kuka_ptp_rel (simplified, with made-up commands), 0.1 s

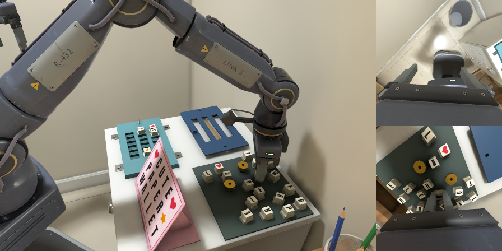R joints 25 42 -40 72 16 57 10, 398 -606 758, 0 0 -100, 94 34 0, 17. L joints -28 7 -9 107 -19 73 26, 368 167 958, 0 0 -100, 0 -100 0, 110. Torso joints 399. Base. Camera -94 -667 1226, 72 37 -58, 46 -89 -1

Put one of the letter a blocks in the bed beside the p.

R: PTP_REL {A1 -3.48, A2 -2.08, A3 -1.81, A4 2.48, A5 -0.68, A6 0.25, A7 3.83}
R: GRIP(12.9)
L: PTP_REL {A1 -0.01, A2 -0.03, A3 0.01, A4 -0.06, A5 0.01, A6 0.09, A7 -0.01}
